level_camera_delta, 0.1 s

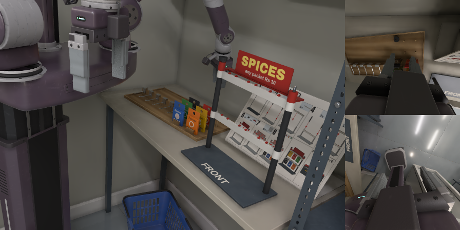R -112 182 542, 1 100 0, -47 1 -88, 94. L 245 400 1282, 9 96 26, 43 20 -88, 41. Base. Camera 601, 4 41 91, 99 -10 0

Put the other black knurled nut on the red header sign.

R500500500 L501510513500482496500
